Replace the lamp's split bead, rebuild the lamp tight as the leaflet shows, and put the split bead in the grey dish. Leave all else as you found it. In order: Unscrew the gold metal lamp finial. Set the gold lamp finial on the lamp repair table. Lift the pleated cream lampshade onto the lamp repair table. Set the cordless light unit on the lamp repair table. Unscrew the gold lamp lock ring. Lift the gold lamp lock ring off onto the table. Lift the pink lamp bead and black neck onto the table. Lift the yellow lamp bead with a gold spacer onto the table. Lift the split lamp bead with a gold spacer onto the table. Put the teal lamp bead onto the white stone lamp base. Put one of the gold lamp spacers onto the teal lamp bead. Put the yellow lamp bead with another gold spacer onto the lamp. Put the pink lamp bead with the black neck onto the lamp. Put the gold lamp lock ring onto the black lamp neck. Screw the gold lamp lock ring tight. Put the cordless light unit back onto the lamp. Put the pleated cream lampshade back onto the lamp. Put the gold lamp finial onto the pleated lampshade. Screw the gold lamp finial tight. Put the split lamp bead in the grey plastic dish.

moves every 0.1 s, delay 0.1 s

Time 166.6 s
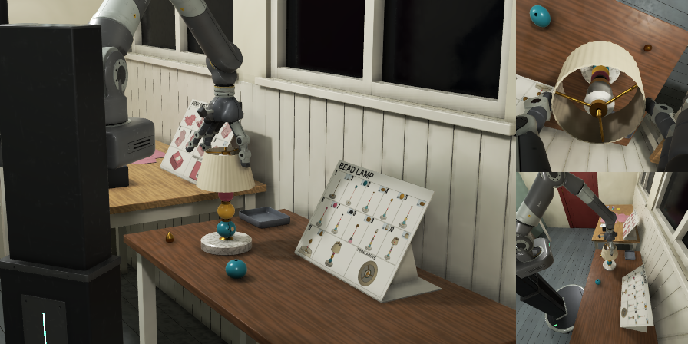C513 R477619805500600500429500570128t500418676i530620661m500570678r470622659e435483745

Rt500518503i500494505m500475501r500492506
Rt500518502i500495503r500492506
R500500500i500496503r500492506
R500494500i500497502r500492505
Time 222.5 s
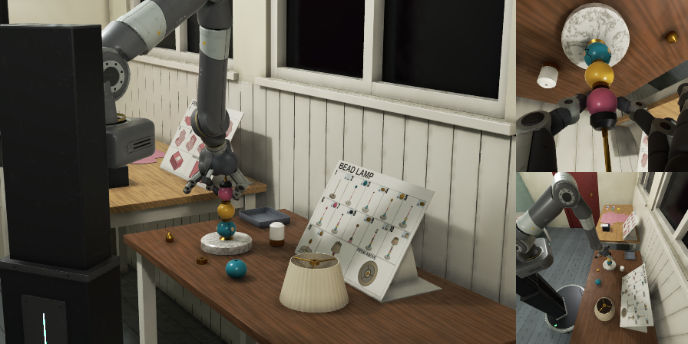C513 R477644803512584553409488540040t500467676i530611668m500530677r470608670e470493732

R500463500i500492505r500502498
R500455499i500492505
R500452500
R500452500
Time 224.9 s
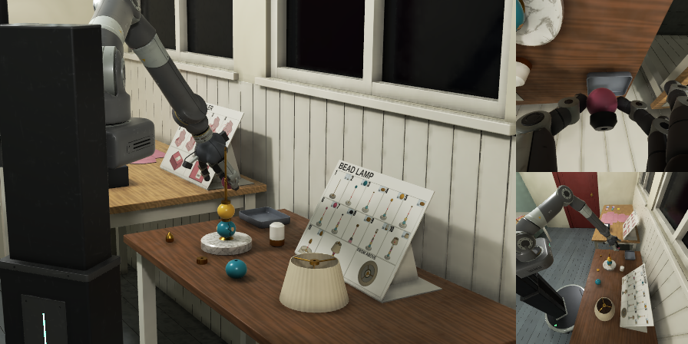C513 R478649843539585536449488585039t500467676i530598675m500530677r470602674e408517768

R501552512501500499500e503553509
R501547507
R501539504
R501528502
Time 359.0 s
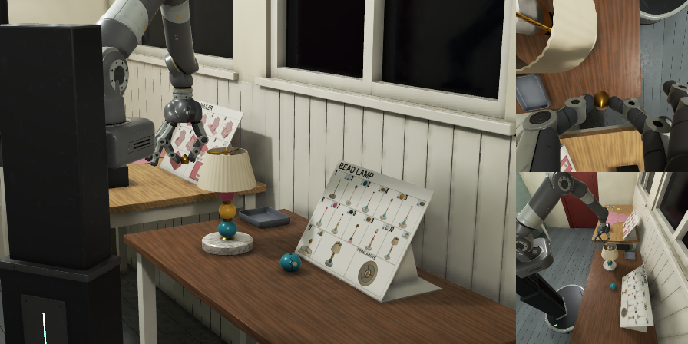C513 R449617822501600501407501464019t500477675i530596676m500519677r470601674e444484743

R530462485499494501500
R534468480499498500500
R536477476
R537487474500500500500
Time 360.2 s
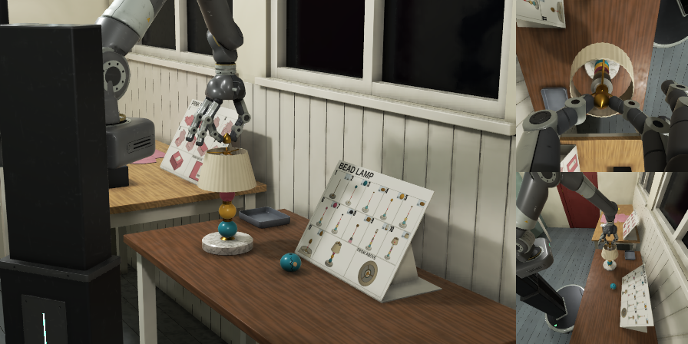C513 R478603804500600500410500456019t500477675i530594676m500519677r470600674e454476727

R500504501
R500508501
R499509500
R499508500
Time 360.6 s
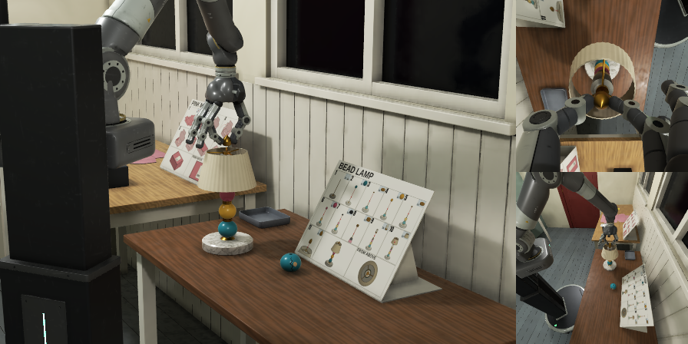C513 R478605804500600500410500456019t500477675i530594676m500519677r470600674e455477728

R500507500
R500506500
R500504500
hold
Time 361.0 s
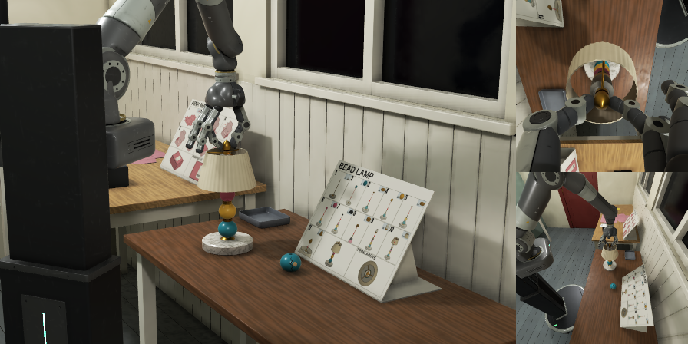C513 R478608804500600500410500456019t500477675i530594676m500520677r470600674e456478729

R500502500
hold
R500502500500503500500
R500502500500518500500
R500502500500535500500
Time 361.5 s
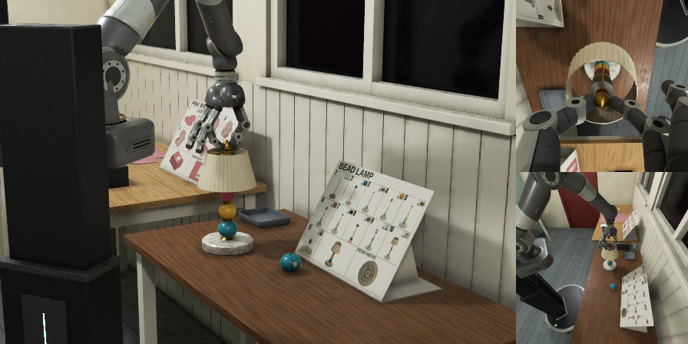C513 R478608804500600500409500458019t500477675i530594676m500520677r470600674e455478729

R500502500500546501500
R500502500500552501500
R499502500500554500500e481499511
R499502500499554500500
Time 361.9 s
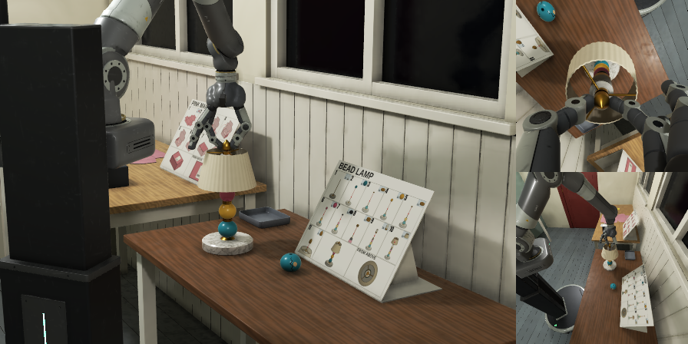C513 R478608804500600501403500522019t500477675i530594676m500520677r470600674e451477732

R499502500499554500500
R499502499500554500500
R499502499500554500500
R498502500500554500500
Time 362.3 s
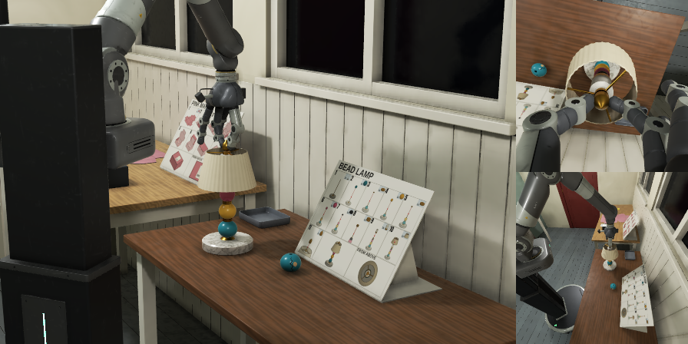C513 R478608804500600500461500592019t500477675i530594676m500520677r470600674e441477737

R498502500500554500500
R498502500500554500500
R498502500500554501500
R498502500500553500500
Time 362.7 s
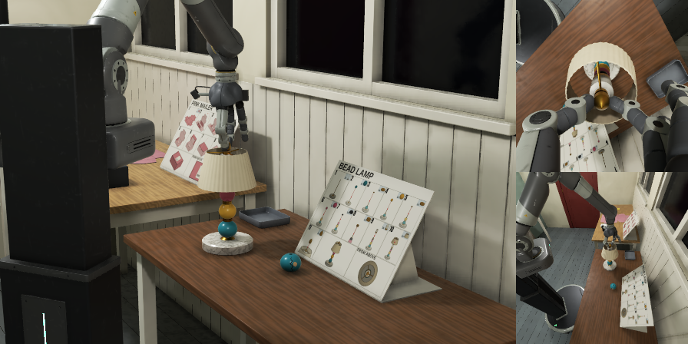C513 R478608804500600500542500591019t500477675i530594676m500520677r470600674e434478741

R498501501500554500500
R498501501501554500500e479506511
R498502501501554500500
R498501501500554500500
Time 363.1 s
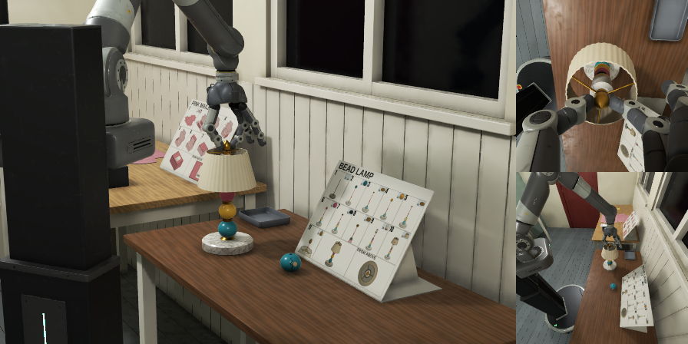C513 R478608804500600500592500540019t500477675i530594676m500520677r470600674e427479744

R499501501500554500500
R499502501500554500500
R499501501500553500500
R499501502500554500500
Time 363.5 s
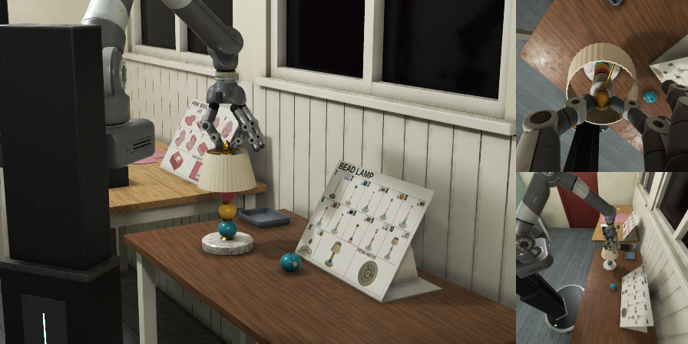C513 R478608803500600500591500459019t500478675i530594676m500520677r470600674e419483748

R499501501500554500500
R499501501500554500500
R500502501500553500500
R500501501500553500500
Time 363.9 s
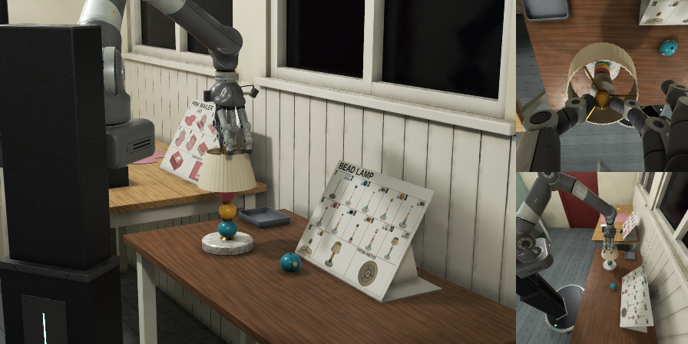C513 R478608804500600500530500405019t500478675i530594676m500520677r470600674e410488753

R500501501500554500500
R500501501500554500500m500486495r500499500
R500501500500554500500
R500501500500553500500r500498501
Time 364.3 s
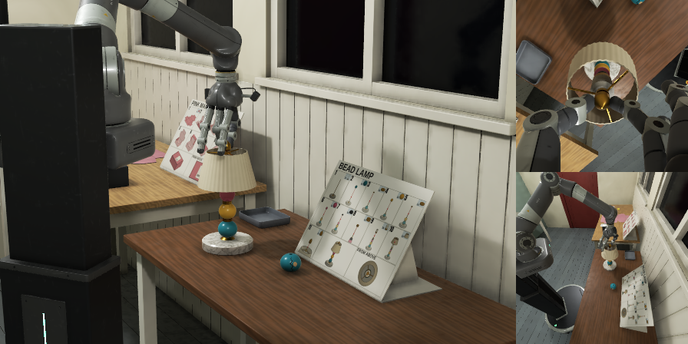C513 R478608804500600500450500413019t500478675i530594676m500520677r470600674e402496758

R500501500499553500500r500497501
R500501500499551500500e482531512
R500501500500538500500e484529510
R500501500500524500500r500498501e487527508
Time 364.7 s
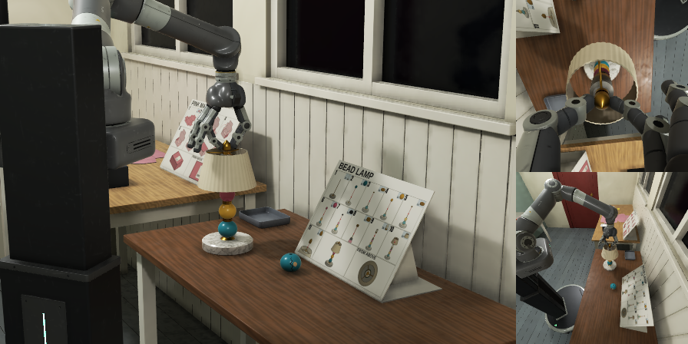C513 R478608804500600500401500484019t500478675i530594676m500520677r470596676e392510764

R500501499500517500500e486536509
R500501499500516500500e485550511
R500501499500516500500t500506498m500488496e486560510
R499502500500510500500t500503499m500495498e493544506
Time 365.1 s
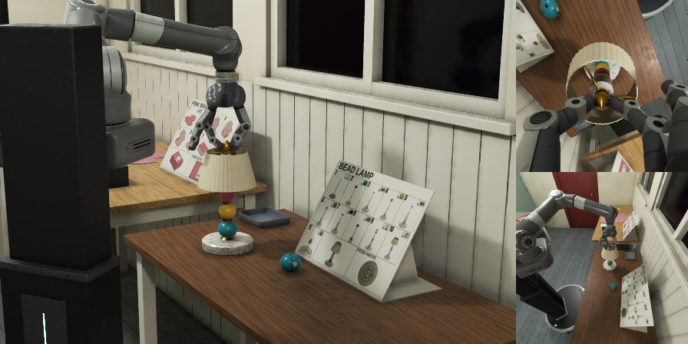C513 R478608804500600500400500509019t500478675i530594676m500520677r470595676e387524767

R499501500500504501500t500499500m500501500r500501500
Rt500498500m500502500
Rt500498500m500504500
Rt500497500
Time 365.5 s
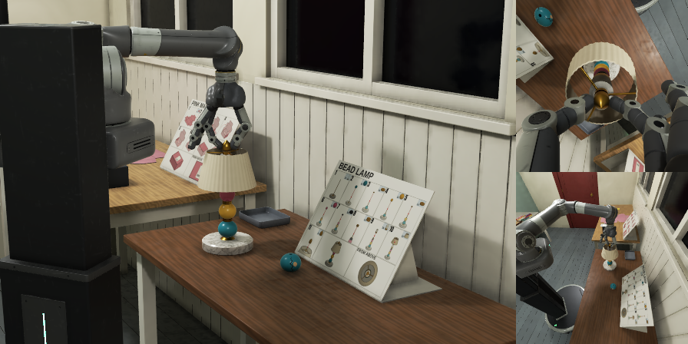C513 R478608804500600500402500519022t500476675i530594676m500521678r470596676e386535769

Rm500503500
R500500500500499500500
R500500500500490500500e500500500
R500500500500479500500i500510495m500501500r500509495
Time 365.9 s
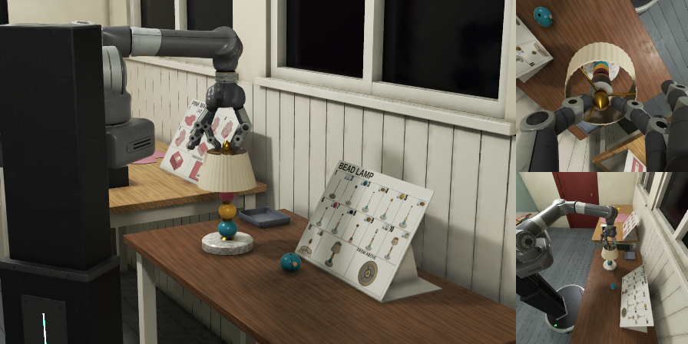C513 R478609804500600500401500516028t500473675i530594676m500525678r470596676e386535769

R501500500500465500500t500499500i500517491m500501500r500515491
R501499499500453500500i500517491r500517490
R500499499500448500500t500499500i500516489m500501500r500516489
R500500500500447500500i500514490r500515489
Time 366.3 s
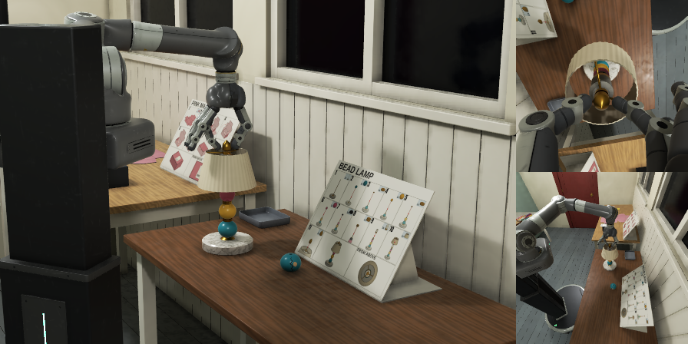C513 R478609804500600500406500466029t500473675i530609669m500525678r470608669e387528768

R500500500500447500500t500499500i500511491r500511491
R501499500501448500500i500508494r500507494e507475494
R500499500501447500500
R500500500500447500500i500502498
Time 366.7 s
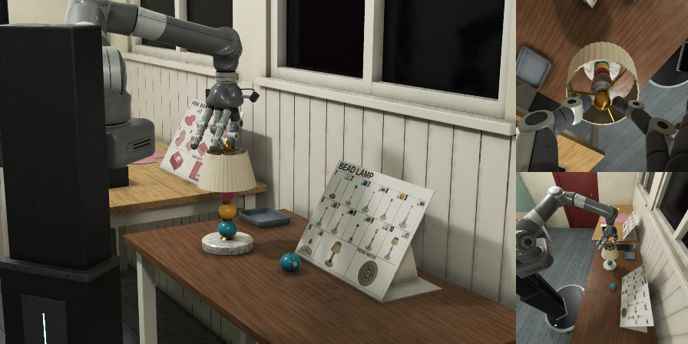C513 R478609804500600500471500404031t500472675i530623658m500526678r470623658e392512764

R500499500500448499500r500501499
R500499499500448499500
R500499499500447500500
R500499500500447500500e516479491
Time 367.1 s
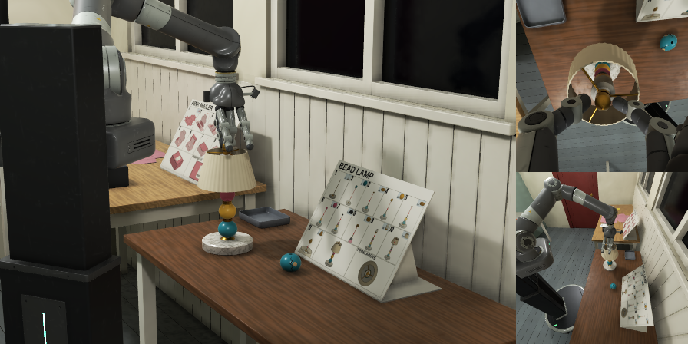C513 R478609804500600500542500409031t500471675i530624657m500526678r470624657e397503761

R501500500500448500500
R500500500500448500500
R500499500500447500500
R500499500500447500500
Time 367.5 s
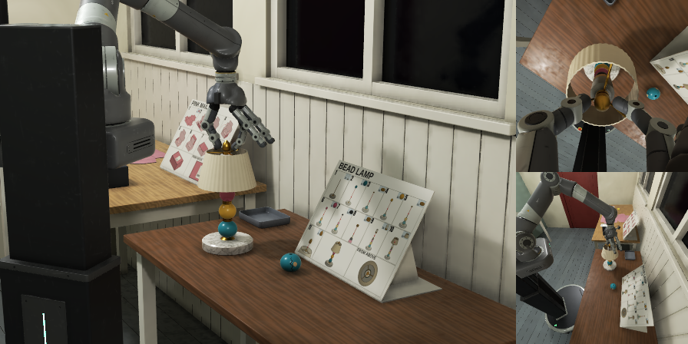C513 R478609804500600500596500470031t500471675i530624657m500526678r470625657e405493757

R500499500500448500500e518485490
R500499500500448500500
R500500499500447500500
R501500499500447500500
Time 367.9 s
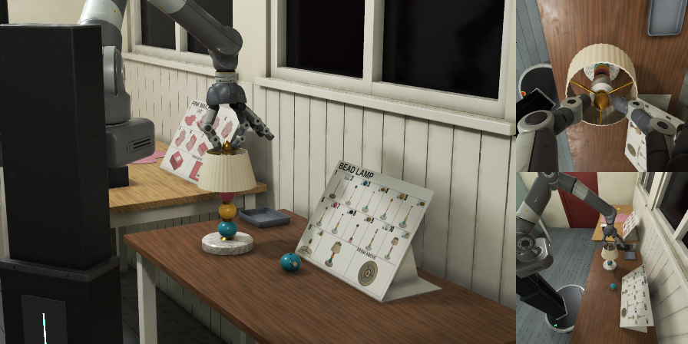C513 R478608804500600500586500551031t500471675i530624657m500526678r470625657e414486752

R501499500500447500500e518491491
R500499500500448500500
R499500500499448500500
R501500500500447500500
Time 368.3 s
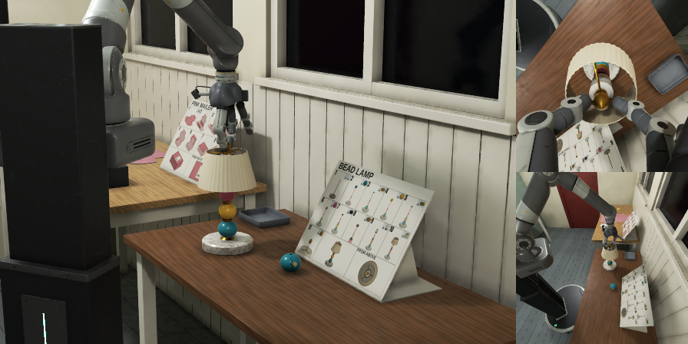C513 R478608804500600500520500598031t500471675i530624657m500526678r470625657e422481747

R501500500500447500500
R500500499500448500500e516496491
R500499500500448500500
R500500500500447500500
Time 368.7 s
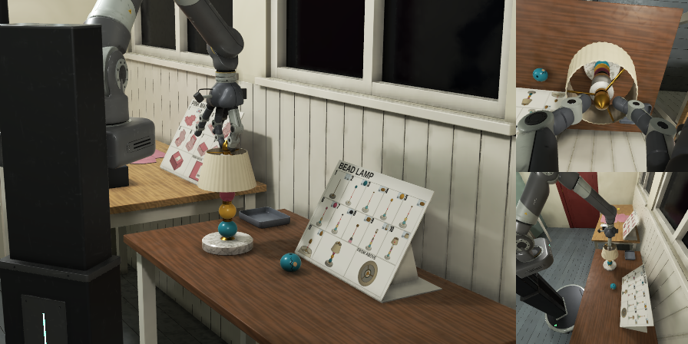C513 R478608804500600500441500581031t500471675i530624657m500526678r470625657e431478742

R501500500500447500500
R501500499500448500500
R500499500500448500500e514499493
R500500500499448500500
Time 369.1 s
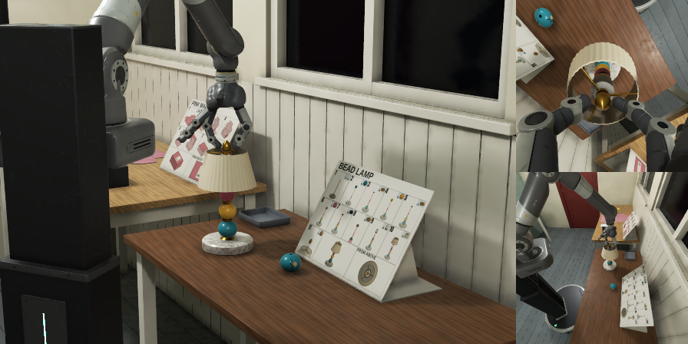C513 R479608804500600500401500510031t500471675i530624657m500526678r470625657e439477738

R500500500500456500500
R500500500500468501500t500502500m500498500
R500500500500483501500t500510500m500490500e511501495
R500500500500495500500t500502500i500499501m500497500r500499501
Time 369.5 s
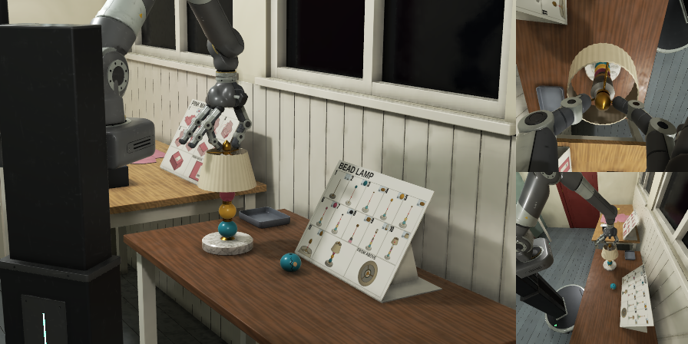C513 R479608804500600500416500446031t500472675i530624657m500526678r470625657e444477735

Ri500501500r500501500
Rt500501500m500501500
Rt500504499i500499501m500493498r500498501
Rt500508498i500495505m500488496r500495505
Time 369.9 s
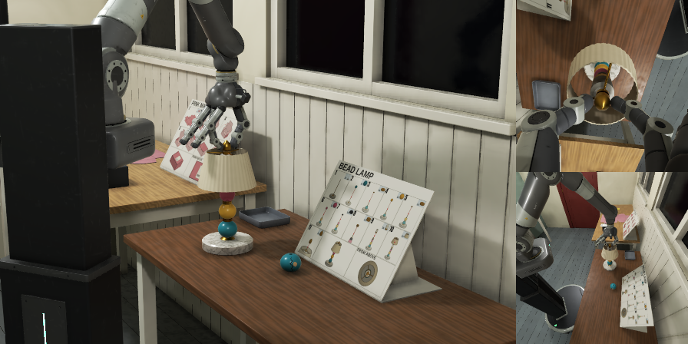C513 R479608804500600500419500442024t500475676i530625657m500523678r470625657e446477734

Rt500510497i500492507m500484495r500492507
R500500500500502500500i500490508r500492506
R500500500500515500500i500491507r500491507
R500500500500532500500i500492506r500492506
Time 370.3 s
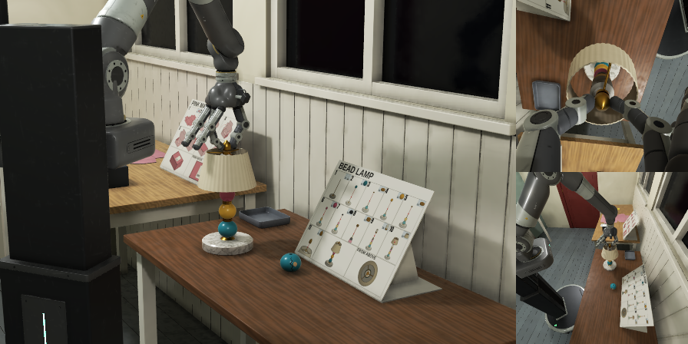C513 R478608804500600500418500443019t500478675i530618663m500521677r470617664e446477734

R500500500500544500500i500494504r500492505
R500500500500550500500i500495503r500496503
R500500500500553500500
R501500501500554500500i500496503r500497502
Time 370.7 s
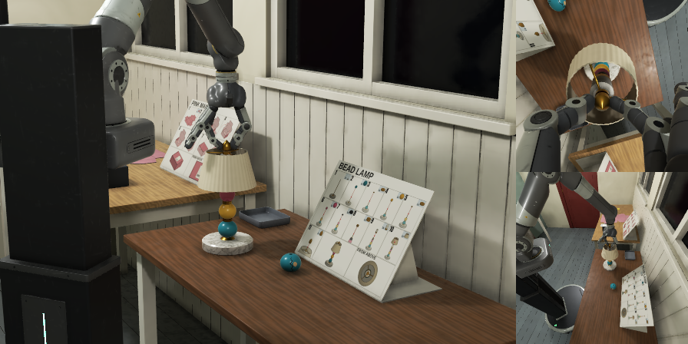C513 R478608804500600500400500502019t500478675i530608670m500521678r470607670e441477737

R501500501500553500500i500494503r500499500
R501500500500553500500i500495503
R501500500499553500500i500501499
R501500500499553500500
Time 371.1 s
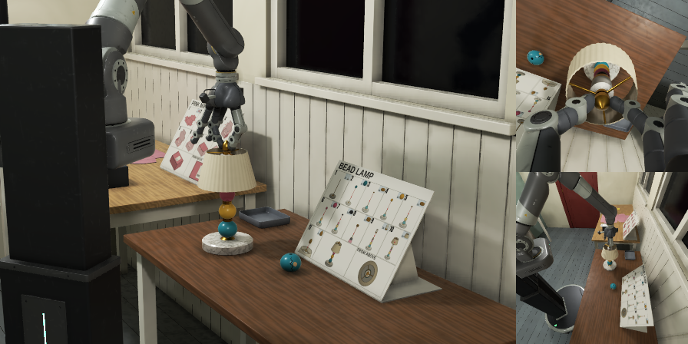C513 R478608804500600500435499576019t500478675i530601675m500521678r470603673e434477740

R501500500500553499500e480505511
R501501500500553499500
R501501500500553500500
R501500500500553500500
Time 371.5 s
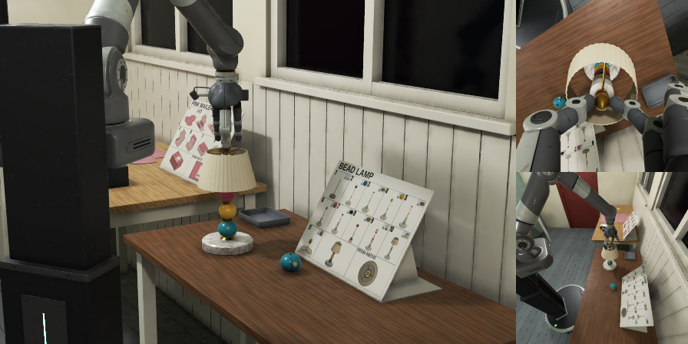C513 R478608804500600500513500599019t500478675i530602674m500520678r470602674e426480745

R501501499500553500500e479510511
R501501499500553500500
R501501499500552500500
R501501499500552500500
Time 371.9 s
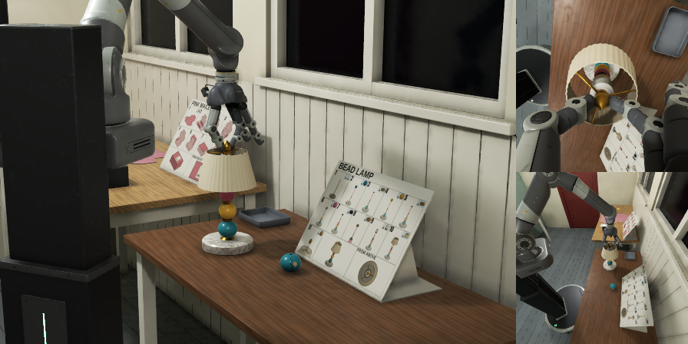C513 R478608804500600500582500557019t500478675i530603674m500520678r470602674e417484750

R501501499500553500500
R501501499499553500500e478517513
R500501499499553500500
R500501499500553500500
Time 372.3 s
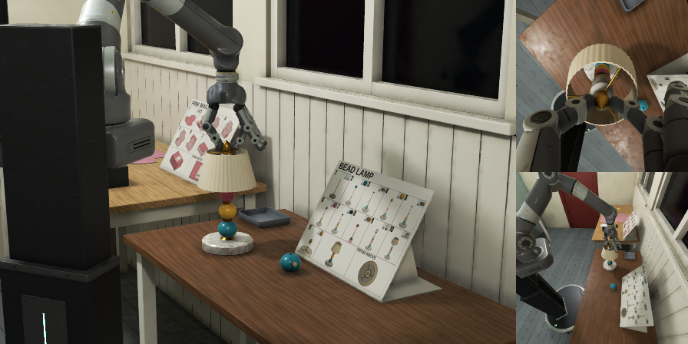C513 R478608804500600500597500478019t500478675i530603674m500520678r470602674e409490755

R500501499500553500500
R500501500500553500500
R500501500500553499500e480525511
R500501500499553500500
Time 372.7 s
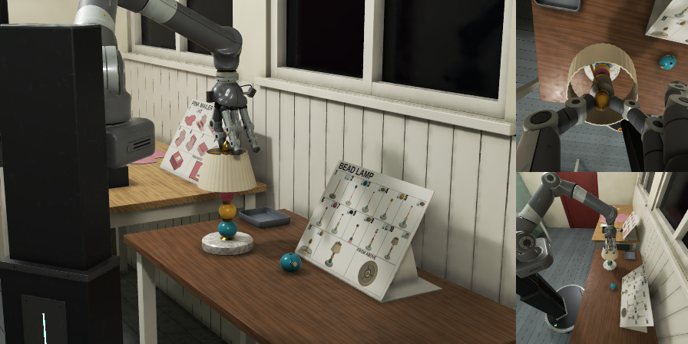C513 R479608804500600500549500413019t500478675i530603674m500520678r470602674e401498759

R500501500499553500500
R500501500500553500500
R500501500500553500500e486527508
R500501500500553500500
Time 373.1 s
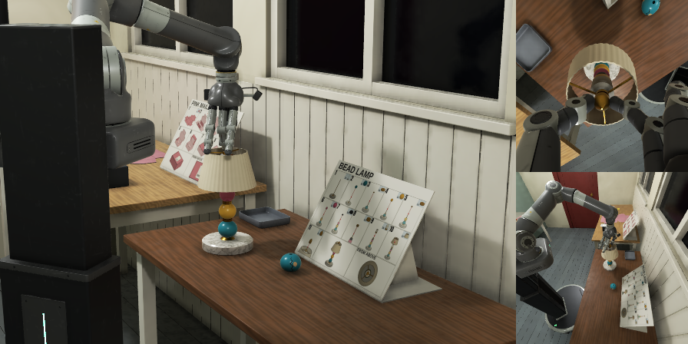C513 R478608804500600500468500405019t500478675i530603674m500520678r470602674e393510764

R500501500500553500500
R500501500500552500500
R501501500500549500500e493530506
R501501500500544500500t500507497m500489496r500506497
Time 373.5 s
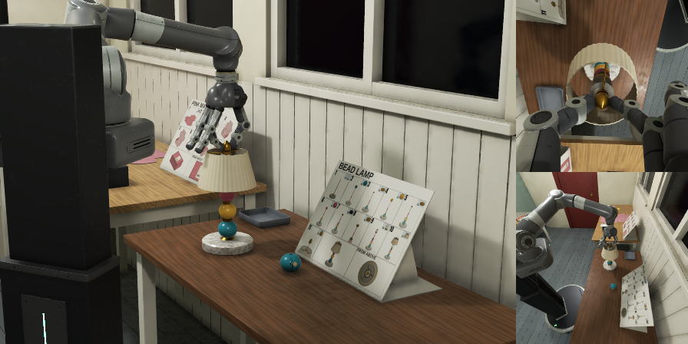C513 R478608804500600500409500459019t500478675i530603674m500520678r470602674e388522767

R501501501500527500500t500503499i500502499m500495498r500502499
R501501500500510500500t500499500i500501500m500501500r500499500
Rt500498500m500501500r500497502
Rt500496500m500502500
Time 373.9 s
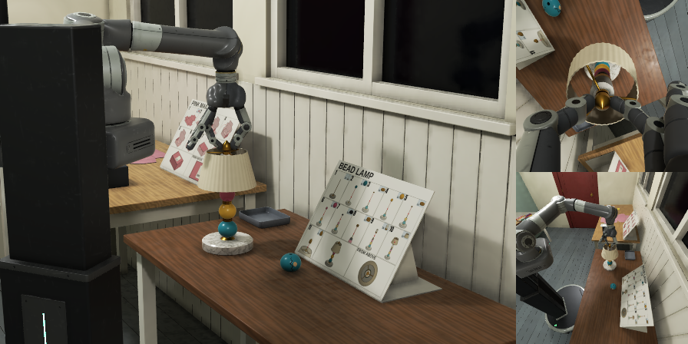C513 R478609804500600500400500503021t500477675i530603673m500522678r470603674e387530768

Rt500495500i500499500m500503500r500497502
Ri500503498m500503500r500504498
R500500500500499500500i500502499
R500500500500485500500i500511493r500513491
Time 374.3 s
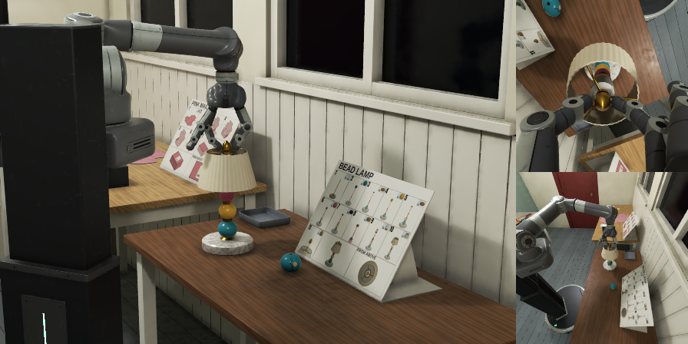C513 R479609804500600500400500502029t500473675i530603673m500525678r470602674e387530768

R500500500500467500500i500514490m500501500r500510494
R500499500500456500500t500499501i500514490r500515489
R500499500500450500500i500512490r500510493
R500500500500447500500i500508493r500509493
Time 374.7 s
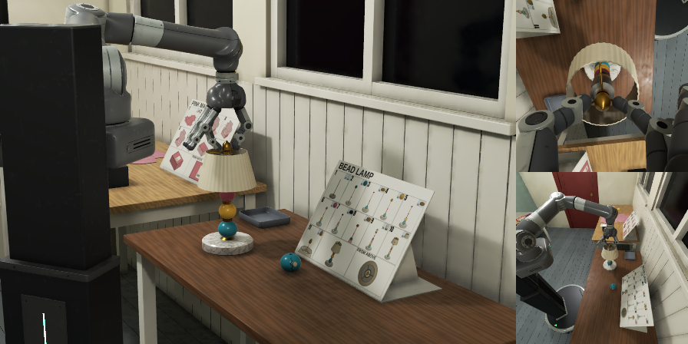C513 R478609804500600500409500459030t500472675i530616664m500526678r470612668e388522767

R500500500500447500500r500508493
R500499499500447500500r500505496e510476493
R500499499500447500500i500505496r500505496
R499500500500447500500
